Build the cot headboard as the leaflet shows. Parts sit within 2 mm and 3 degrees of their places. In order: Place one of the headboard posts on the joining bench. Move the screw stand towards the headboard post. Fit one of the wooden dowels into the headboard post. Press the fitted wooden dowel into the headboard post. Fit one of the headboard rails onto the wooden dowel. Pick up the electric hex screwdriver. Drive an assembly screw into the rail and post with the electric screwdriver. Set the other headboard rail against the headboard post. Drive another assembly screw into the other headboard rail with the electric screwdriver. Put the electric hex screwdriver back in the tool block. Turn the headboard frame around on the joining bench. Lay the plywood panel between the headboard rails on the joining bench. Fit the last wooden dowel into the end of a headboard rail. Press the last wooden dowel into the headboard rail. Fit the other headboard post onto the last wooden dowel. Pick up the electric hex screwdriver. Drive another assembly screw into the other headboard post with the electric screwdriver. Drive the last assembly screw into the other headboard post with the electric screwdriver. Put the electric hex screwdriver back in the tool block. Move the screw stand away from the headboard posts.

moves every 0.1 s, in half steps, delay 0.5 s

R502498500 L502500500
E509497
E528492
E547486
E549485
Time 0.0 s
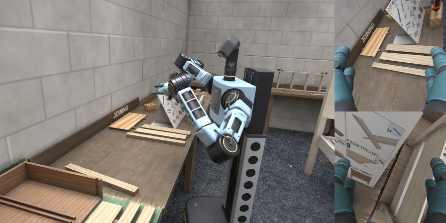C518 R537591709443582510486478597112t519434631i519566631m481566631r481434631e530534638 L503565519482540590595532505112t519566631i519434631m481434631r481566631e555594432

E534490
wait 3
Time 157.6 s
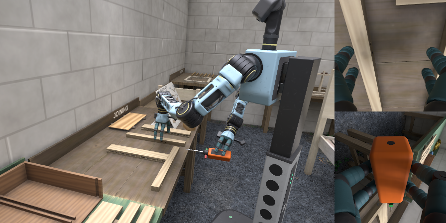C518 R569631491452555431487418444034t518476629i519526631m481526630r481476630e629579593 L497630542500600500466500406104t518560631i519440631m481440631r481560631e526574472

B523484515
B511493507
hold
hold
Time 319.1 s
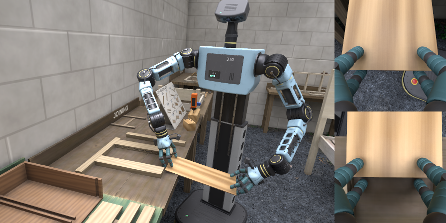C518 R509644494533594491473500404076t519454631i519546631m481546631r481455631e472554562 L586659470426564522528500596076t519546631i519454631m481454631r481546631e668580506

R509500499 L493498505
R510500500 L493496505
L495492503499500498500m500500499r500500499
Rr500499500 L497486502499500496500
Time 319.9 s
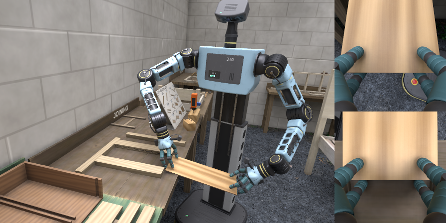C518 R510644492532594491472500404076t519454631i519546631m481546631r481454631e473554560 L586659470426564522528500596076t519546631i519454631m481454632r481546631e668580506

R509498499 L503450500496500484500
L501452502495500486500
R507498500r500499499 L500462503496500488500
L500472503
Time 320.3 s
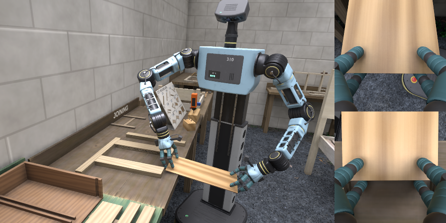C518 R511644492532594491472500404076t519454631i519546631m481546631r481454631e473554560 L586655470429568521528500596076t519546631i519454631m481454631r481546631e671577505

Rm500500499 L498482504498500494500
Lt500499500
Ri500500499 Lm500499501
hold
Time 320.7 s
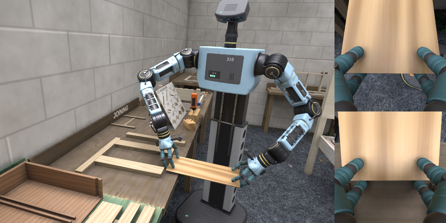C518 R511644492532594491472500404076t519454631i519546631m481546631r481454631e473555560 L587649469435573519528500596076t519546631i519454631m481454631r481546631e675574503

hold
R504498502r500500501 L496504505
R501498504m500500501 L495506506
R499500506 L491506504
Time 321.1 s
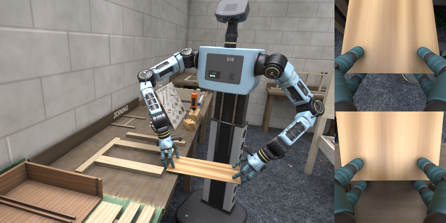C518 R511644491532594491472500404076t519454631i519546631m481546631r481454630e473555560 L587645469438576518528500596076t519546631i519454631m481454631r481546631e677572502

R496500505499502498500 L490504503500502500500
R496500505 L488502501m500500499
R498500504 L488502501
R500500503
R500498503 L492500503
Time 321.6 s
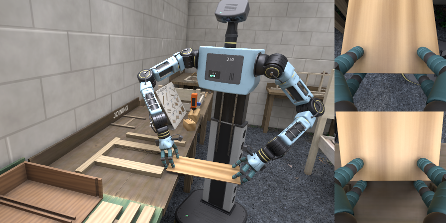C518 R511644492532594491472500404076t519454631i519546631m481546630r481454631e473555560 L587645469438576518528500596076t519546631i519454631m481454632r481546631e677572502

hold
R501496502500500500500 L493498505
Lt499499500
R501496502 L495496503
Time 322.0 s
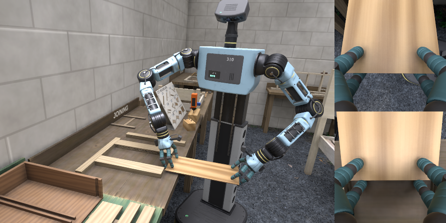C518 R510645492532594491471500404076t519454631i519546631m481546631r481454631e473555561 L586646469438576519529500596076t519546631i519454631m481454631r481546631e675573502

L493496505r500501500
R501496502
R501496502 L493498505
R501496502 L493498505
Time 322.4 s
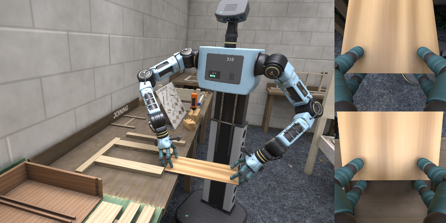C518 R509645492532594491471500404076t519454631i519546631m481546631r481454631e473554561 L585646469438576519529500596076t519546631i519454631m481454631r481546631e675573502

R501496502 L492496503
R501496502 Lt500499500
R500496500r500500499 L494498502
R499498498 L493500500m500500501
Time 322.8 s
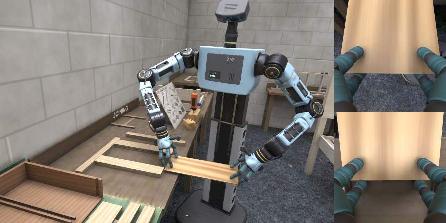C518 R509644492532594491471500404076t519454631i519546631m481546631r481454631e473554561 L585646469438576519529500596076t518546631i519454631m481454631r481546631e675573502

hold
Rr500499500 L494500502
R501500502 L492500503
R501500502
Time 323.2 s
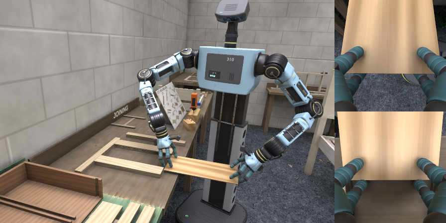C518 R509644493532594491471500404076t519454631i519546631m481546631r481454631e473554562 L584645469438576519529500596076t518546631i519454631m481454631r481546631e675574501

R501502502m500499499 L493502505
R501502502 L493502505
R501502502 L493502505
R500502503m500499500 Lm500500499
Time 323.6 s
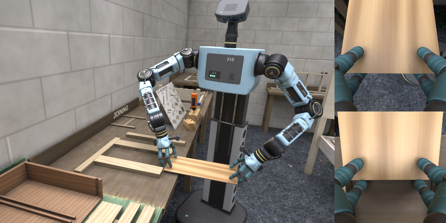C518 R508644492532594491471500404076t519454631i519546631m481546631r481454631e473554562 L584646469438576519529500596076t519546631i519454631m481454631r481546631e674574501

L492500506
L493500507
R500500503m500499501 L494500509
R501498504 L494498512502498499500
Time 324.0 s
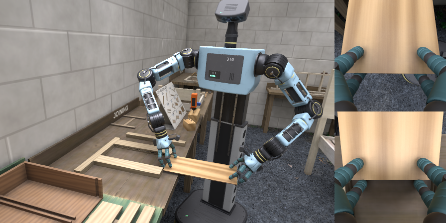C518 R508644492532594491471500404076t519454631i519546631m481546631r481454631e473554562 L584646469438576519529500596076t519546631i519454631m481454632r481546631e674574501

R499496506499498498500r500500501 L492498513
R498496504 L492496513500498500500
R498496504
L494498509500498500500
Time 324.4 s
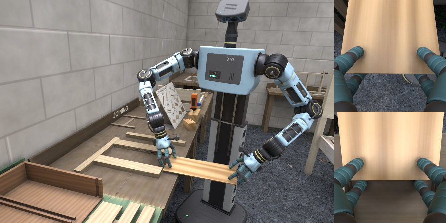C518 R508645492532594491471500404076t519454631i519546631m481546630r481454631e473554562 L583646469438576519529501596076t519546631i519454631m481454631r481546631e674574501

Lt500499501
R503498500r500501500 Lm500500501
hold
hold
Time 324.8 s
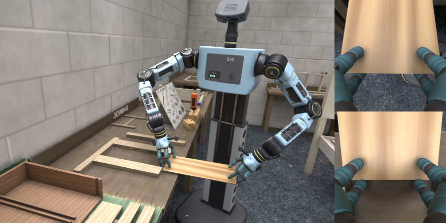C518 R507644493532594491472500404076t519454631i519546631m481546631r481453631e473554562 L583646470438576519529500596076t519546631i519454631m481454631r481546631e674574502

R504498499m500501500 L498502501
R506498498r500501499 L503506500500500503500
R508498497500500500500 L506516498502500506500t499500500
R510498497 L506526498503500510500
R510498497 L506536498504500512500
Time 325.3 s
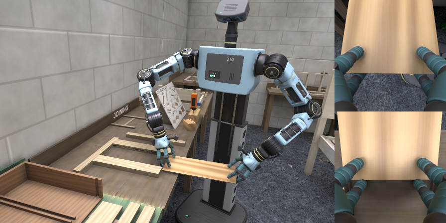C518 R506644493532594491472500404076t519454631i519546631m481545631r481453632e472554563 L583646471438576518528500596076t519546632i519454631m481454631r481546631e674574502

R510498497r500501500 L504540499503500515500m500500499
L501538502502498513500t499500499
L500534503502498513500
L497524502t500500499
